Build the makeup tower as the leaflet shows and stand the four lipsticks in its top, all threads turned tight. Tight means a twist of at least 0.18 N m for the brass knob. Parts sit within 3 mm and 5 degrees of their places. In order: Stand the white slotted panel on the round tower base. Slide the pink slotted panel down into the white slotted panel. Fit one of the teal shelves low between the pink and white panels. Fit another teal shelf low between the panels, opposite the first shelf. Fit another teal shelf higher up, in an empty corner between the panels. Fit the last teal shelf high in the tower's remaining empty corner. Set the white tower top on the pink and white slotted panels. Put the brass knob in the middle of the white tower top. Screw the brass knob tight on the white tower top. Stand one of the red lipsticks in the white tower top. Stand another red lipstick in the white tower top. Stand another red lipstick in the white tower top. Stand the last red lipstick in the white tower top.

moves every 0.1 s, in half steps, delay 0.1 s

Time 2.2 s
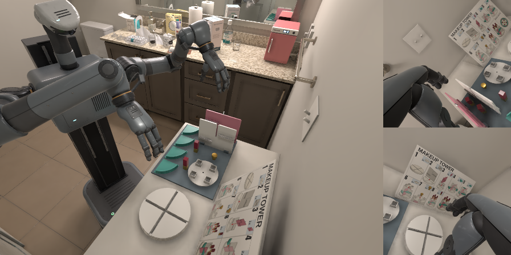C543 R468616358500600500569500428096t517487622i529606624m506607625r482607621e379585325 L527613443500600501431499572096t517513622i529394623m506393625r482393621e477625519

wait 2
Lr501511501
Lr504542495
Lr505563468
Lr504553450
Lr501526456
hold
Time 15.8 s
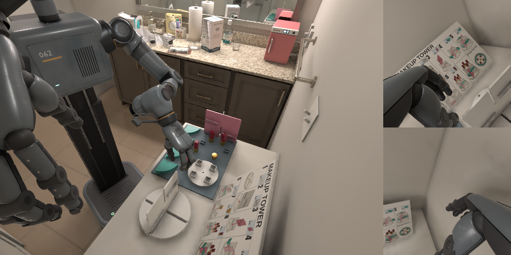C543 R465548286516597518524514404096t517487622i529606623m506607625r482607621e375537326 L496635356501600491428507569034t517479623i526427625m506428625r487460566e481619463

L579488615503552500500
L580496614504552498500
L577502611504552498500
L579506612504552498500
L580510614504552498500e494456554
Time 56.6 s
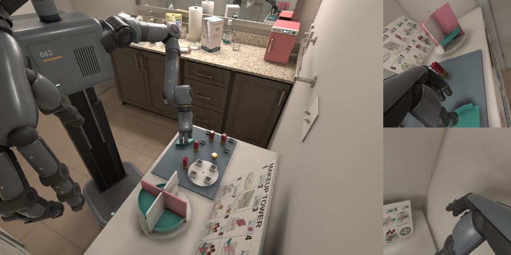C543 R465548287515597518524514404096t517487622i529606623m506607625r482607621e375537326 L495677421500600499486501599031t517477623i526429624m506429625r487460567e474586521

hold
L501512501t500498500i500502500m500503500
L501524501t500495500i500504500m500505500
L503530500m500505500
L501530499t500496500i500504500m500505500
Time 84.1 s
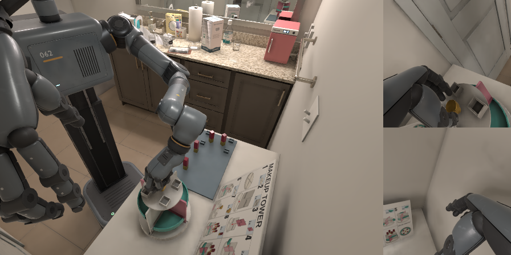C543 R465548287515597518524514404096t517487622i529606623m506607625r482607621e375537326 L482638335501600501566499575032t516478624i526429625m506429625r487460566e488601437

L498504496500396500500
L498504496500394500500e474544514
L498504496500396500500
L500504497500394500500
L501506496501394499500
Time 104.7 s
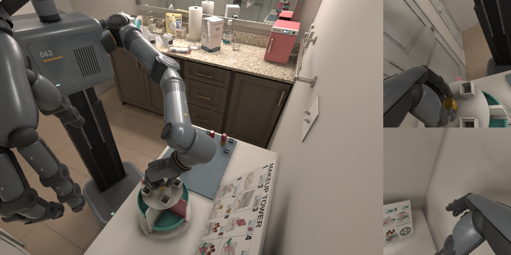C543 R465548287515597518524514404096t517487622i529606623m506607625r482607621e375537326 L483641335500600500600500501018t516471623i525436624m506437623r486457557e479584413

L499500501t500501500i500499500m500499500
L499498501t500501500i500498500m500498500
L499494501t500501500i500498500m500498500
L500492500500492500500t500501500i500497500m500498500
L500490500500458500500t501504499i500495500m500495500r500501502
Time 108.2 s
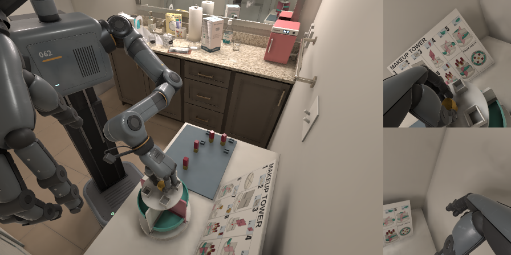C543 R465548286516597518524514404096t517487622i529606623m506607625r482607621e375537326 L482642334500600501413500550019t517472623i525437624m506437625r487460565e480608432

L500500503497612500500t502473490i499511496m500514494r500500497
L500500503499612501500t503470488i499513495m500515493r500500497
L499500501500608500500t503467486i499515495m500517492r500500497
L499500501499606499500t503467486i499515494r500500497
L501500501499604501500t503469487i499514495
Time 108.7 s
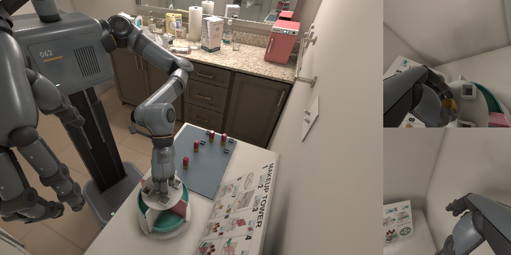C543 R465548287515597518524514404096t517487622i529606623m506607625r482607621e375537326 L482642335501600501495499600017t517471623i525437624m506437624r487460560e492600447

L501500501499600501500t503471488m500516492r500499498
L501500501499600501500t502472489i499513496m500515493
L500500500500602500500t502473490i499512496r500499499
L500500500500608500500t502474491r500499499
L500500500499606501500t501475491i499512496m500514494r500499499
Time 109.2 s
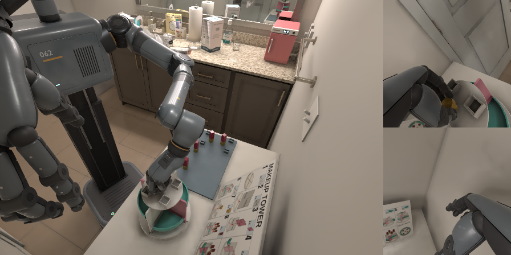C543 R465548287515597518524514404096t517487622i529606623m506607625r482607621e375537326 L482642335501600500577499564018t517471623i525437624m506437624r487459558e492591437

L501502499500600500500t501476491i499511496r500499499
L500502500500584500500r500499499
L500502500500548500500
Lt502475491i499512496
Lt502473490m500515493
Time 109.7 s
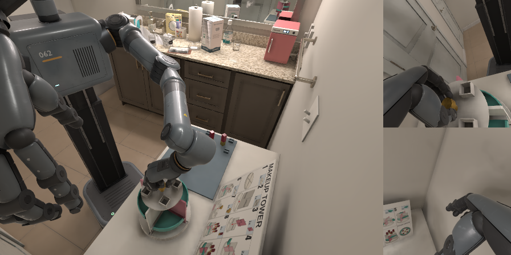C543 R465548286516597518524514404096t517487622i529606623m506607625r482607621e375537326 L482642335500600500600500501018t517471623i525437624m506437624r486457556e479584414

hold
Lt501475491i499511496m500514494
Lt501480494i499509497m500512495
Lt500488497i500505499m500507498
L500500500t500498500i500501500m500501500
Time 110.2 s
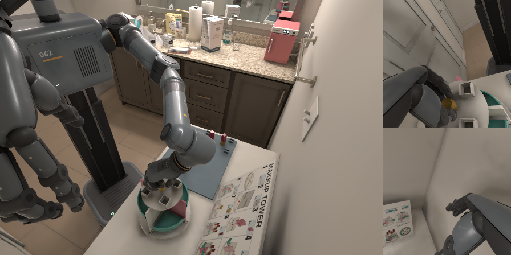C543 R465548287515597518524514404096t517487622i529606623m506607625r482607621e375537326 L482642335500600500600500501018t517472623i525437624m506437624r486457556e479584413

L500498500t500501500i500499500m500499500
L500498500i500499500m500499500
L500496500t500501500i500498500m500498500
L500492500t500502500i500498500m500498500
L499490501500486500500t500504500i501494500m500494499r500501503
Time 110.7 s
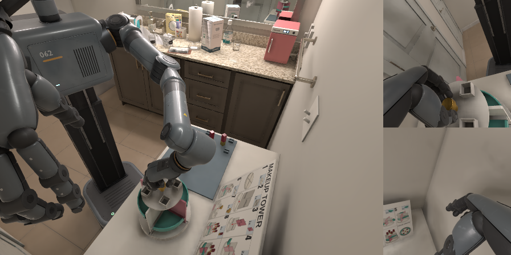C543 R465548287515597518524514404096t517487622i529606623m506607625r482607621e375537326 L482641335500600500600500501023t517474623i525435624m506434625r486457556e479584413

L496492502500450500500r500501505e550518561
L494496503501418501500r500501505
L496496504501402501500m500499500r500501506
L497498503500396500500r500501505
L497500500500398500500r500501505
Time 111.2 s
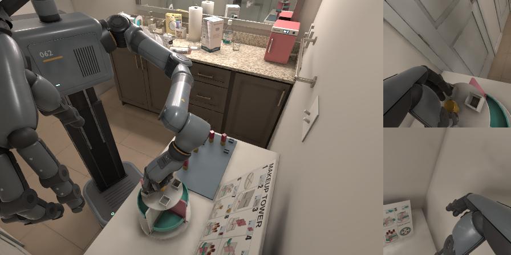C543 R466548287515597518524514404096t517487622i529606623m506607625r482607621e375537326 L482640335501600501581499558032t517478623i526429624m506429624r487459563e490589430

L496500499499400501500e520520573
L496498499499402501500
L499500499499402501500
L500500497499400501500e486540512
L500502497500396500500
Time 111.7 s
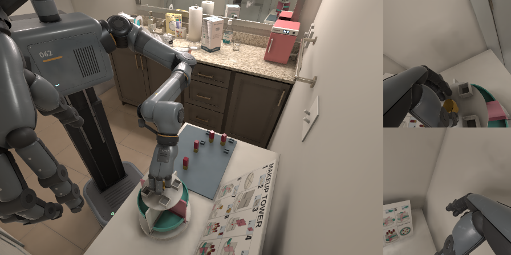C543 R465548287515597518524514404096t517487622i529606623m506607625r482607621e375537326 L481640335500600501503499600032t517478623i526429624m506429624r487460567e495594447

L500500497500392500500
L500500497501392499500
L503502497501392499500
L503502497501392499500
L500500500501418499500
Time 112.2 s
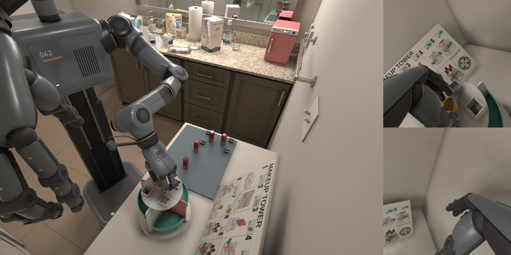C543 R465548287515597518524514404096t517487622i529606623m506607625r482607621e375537326 L481640334499600500419499558032t517478623i526429624m506429624r487460567e486605438

L499498501503460497500
hold
hold
hold
L500502500i500499500
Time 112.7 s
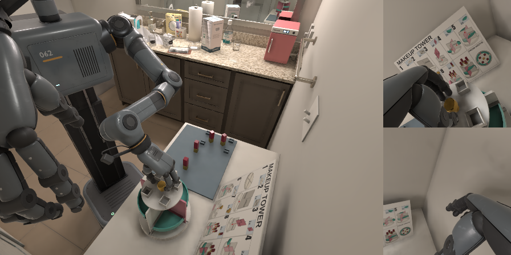C543 R465548287515597518524514404096t517487622i529606623m506607625r482607621e375537326 L481640334500600500406500534032t517478623i526429624m506429624r487460567e480607430

L503508497t500494500i500505500m500505500e504496501
L504512496t500490500i499510500m500510500e504496501
L504510498t501491499i500503500m500503499r500500499
L503506500499500501500t502480494i499508498m500508497r500500497
Lt504467486i499512495m500513493
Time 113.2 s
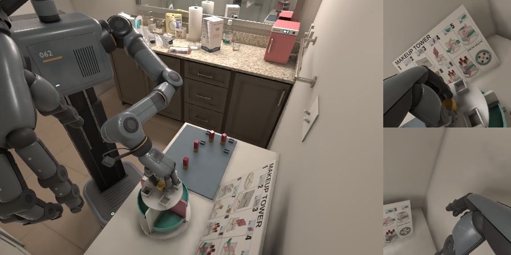C543 R465548287515597518524514404096t517487622i529606623m506607625r482607621e375537326 L482641334500600501406500534021t517473624i525435624m506434624r487460566e481606430

Lt504466485i499515494m500515493r500500497
Lt504467485i499517494m500518492r500500497
L503502500500508500500m500517493r500500497
L503504500500544500500r500500497
L503504500500582500500r500500497
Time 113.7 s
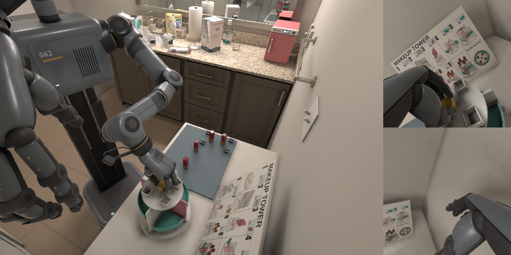C543 R465548287516597518524514404096t517487622i529606623m506607625r482607621e375537326 L482641334500600500409500540017t517469623i525436624m506435623r487460561e481606430

L503504503499602499500e549476571
L503504503499606499500r500499497
L501504501499608499500
L501504499499608501500
L501502499499604501500t504468486i499516495r500499499
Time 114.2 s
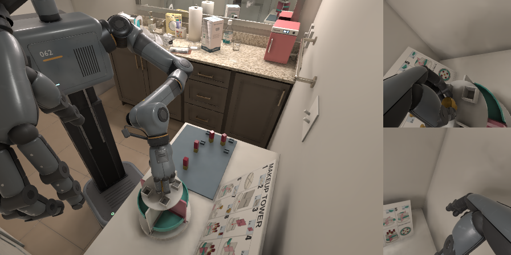C543 R465548287515597518524514404096t517487622i529606623m506607625r482607621e375537326 L482642335501600501477499597017t517469623i525436624m506435623r487459557e492600445

L503502500499600501500
L503504500500598500500
L503504500499598499500t504469486r500499500
L500504500499600501500t504470487i499515494m500516493
L500504500499604501500
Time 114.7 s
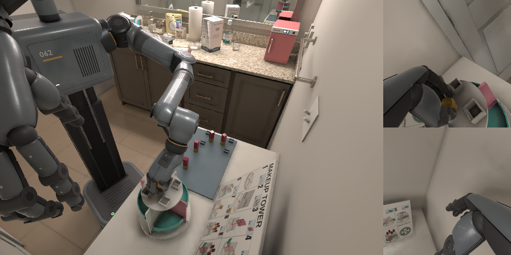C543 R465548287516597518524514404096t517487622i529606623m506607625r482607621e375537326 L482642335501600501563499578017t517469623i525436624m506435624r486457557e494590441

L500504500499604501500
L499504499500602500500
L497504500500582500500
L496504502500542500500t504469486i499516494m500517493
L496504502
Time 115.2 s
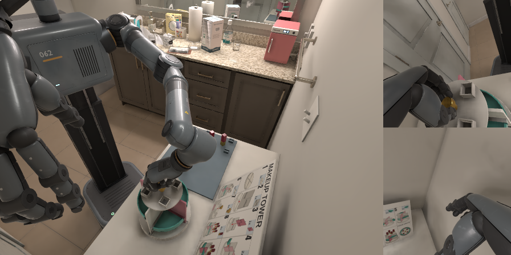C543 R465548286515597518524514404096t517487622i529606623m506607625r482607621e375537326 L483642334500600500600500507017t517469623i525436624m506435624r486457557e482584416

L497504503501502501500
hold
L496504499
hold
hold
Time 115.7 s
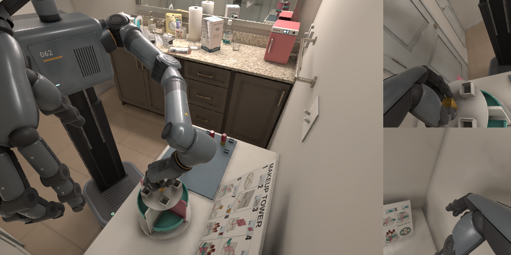C543 R465548287515597518524514404096t517487622i529606623m506607625r482607621e375537326 L483642335500600500600500505017t517469623i525436624m506435624r486457557e480583414

hold
Lt501482494i499509498m500509497
L496502502t500498500i500501500m500501500
L496500502t500501500i500499500m500499500
L497500500t500501500i500498500m500498500
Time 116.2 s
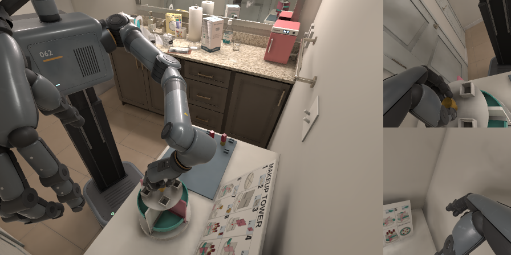C543 R465548287515597518524514404096t517487622i529606623m506607625r482607621e375537326 L483641335500600500600500505019t517471623i525435624m506435624r486457557e480583414

L497496500t500501500i500498500m500498500
L497492500500494500500t500501500i500497500m500497500
L499492501500462500500t500503500m500497500
L499494501500426500500t500502499i500499500m500498500e562524589
L499494504500402500500i500501500
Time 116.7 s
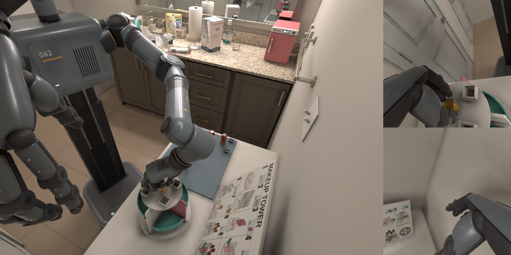C543 R465548286516597518524514404096t517487622i529606623m506607625r482607621e375537326 L482640334500600501597500523027t517475623i525432624m506431624r486457557e483585418

L499496504500394500500i500501500
L497498503499394501500t500502500i500499500r500502504
L496500499499398501500t500502501i500498500m500499500r500502506e521522575
L496500496499398501500i500497500r500502507e497554554
L497500494499398501500i500498501r500501506e482566532
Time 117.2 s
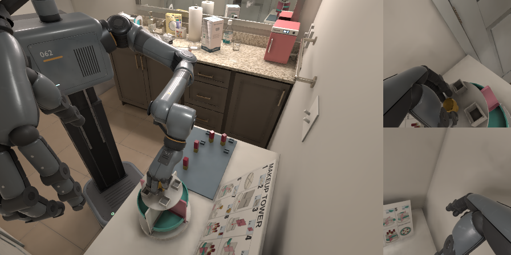C543 R465548287515597518524514404096t517487622i529606623m506607625r482607621e375537326 L482640335500600501539499592030t517477623i526431624m506430624r487459561e495590443

L501498496499396501500
L503498497500394500500
L503500497500392500500r500500501
L501502496501392499500
L500500497500420497500
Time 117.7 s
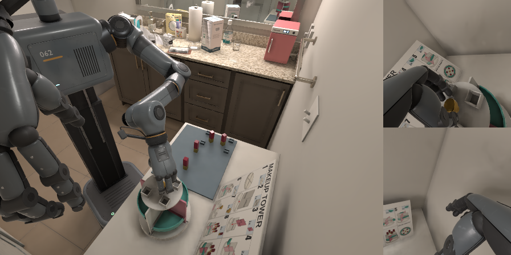C543 R465548287515597518524514404096t517487622i529606623m506607625r482607621e375537326 L482640334498600500446499584031t517478623i526429625m506429624r487460566e489604444

L500498497500462497500
hold
L503500503
hold
hold
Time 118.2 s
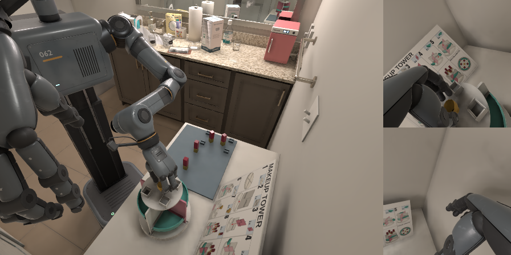C543 R465548287515597518524514404096t517487622i529606623m506607625r482607621e375537326 L482640334500600500426500567031t517478623i526429625m506429624r487460566e484607438

L499506499t500497500i500504499m500503500
L499512499t500491500i499510499m500508500
L499510501t500491500i499509500m500508500
L499506501t500492498i500503499m500502499r500500499
Lt502480493i500506497m500506496r500500497
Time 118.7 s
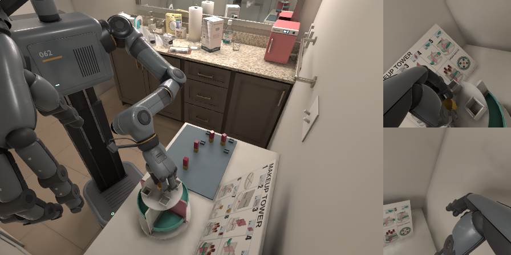C543 R465548287515597518524514404096t517487622i529606623m506607625r482607621e375537326 L482641334500600500426500568020t517473624i525436625m506435625r487460566e484607438

Lt504468486i499513494m500513493
Lt504467485i499516494m500515493r500500497
L501502499500506500500t504467486i499517494m500517493r500500497
L503502500500538500500i499518494
L501502501500572500500r500500497e533478544
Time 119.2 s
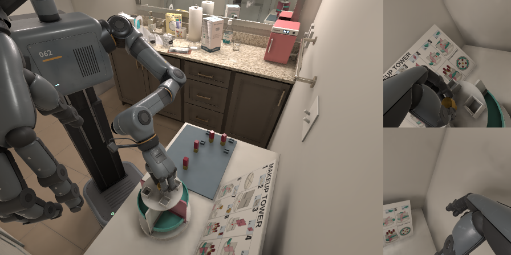C543 R465548287516597518524514404096t517487622i529606623m506607625r482607621e375537326 L481642334500600500430500571017t517469623i525436623m506435623r487460562e484608438

L500502503499592499500r500500497
L500502503499590499500
L501502501500556500500
L500502500499522501500r500499498
hold
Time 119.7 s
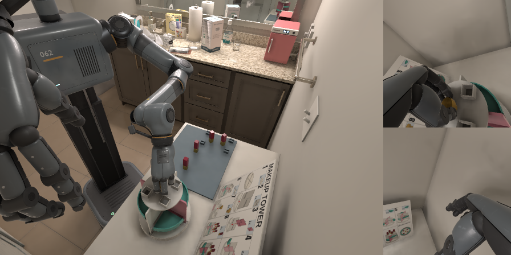C543 R465548287515597518524514404096t517487622i529606623m506607625r482607621e375537326 L482642334500600500485500599017t518470623i525436624m506435623r487460559e491601447

hold
L497502500500538500500r500498499
L497502500501576499500
L499504501500590500500
L497504500500584500500
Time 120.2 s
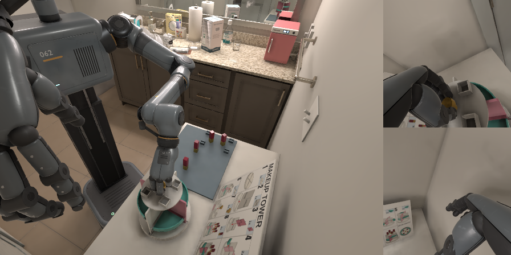C543 R465548287515597518524514404096t517487622i529606623m506607625r482607621e375537326 L482642335501600501521499598017t519469623i525436624m506435623r486457556e493597447

L494502500499554501500
hold
Lt499468485
hold
L497504500500506500500
L496504502501524499500t498468486
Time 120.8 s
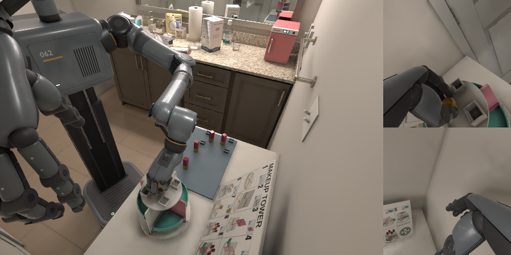C543 R465548287515597518524514404096t517487622i529606623m506607625r482607621e375537326 L482642335500600500550500587016t521469623i525436624m506436623r486457556e494593443

L496504502500542500500
L494504500500534500500
Lt497469486m500514493
hold
hold
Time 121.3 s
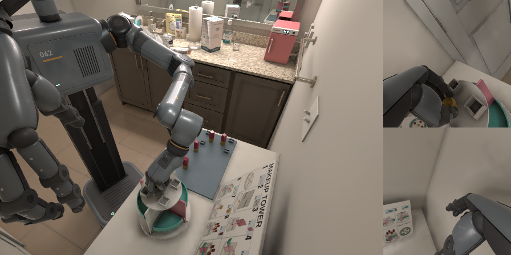C543 R465548287515597518524514404096t517487622i529606623m506607625r482607621e375537326 L482642335500600500567500575016t521469623i525436624m506436623r486457556e493592439

L496504502500520500500
L496504502500534500500t496469486
L496504502500528500500
hold
hold
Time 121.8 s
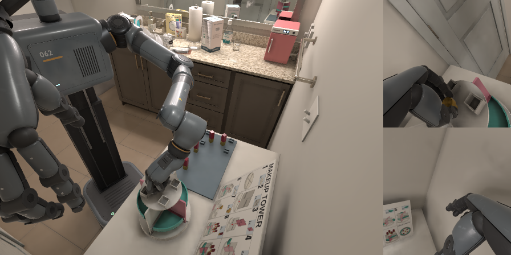C543 R465548287515597518524514404096t517487622i529606623m506607625r482607621e375537326 L482642335500600500577500564016t521469623i525436624m506436623r486457556e491592435

Lt494469486
Lt495476490i499514495m500511495
L494502500t498492498i500505499m500504499
Lt501500500i500499500m500499500
L496500502t500501500
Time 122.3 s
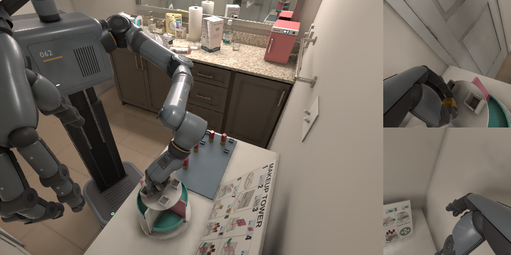C543 R465548287515597518524514404096t517487622i529606623m506607625r482607621e375537326 L482642335500600500577500563017t520470623i525436624m506436624r486457556e491592435

Lt500501500i500498500m500498500
L499496501t500501500i500497500m500498500
L499490499t500506500i501494500m500494500r500501502
L500480500t498509500i501493500m500492500r500501505
L500470500t497509500m500495500r500501505
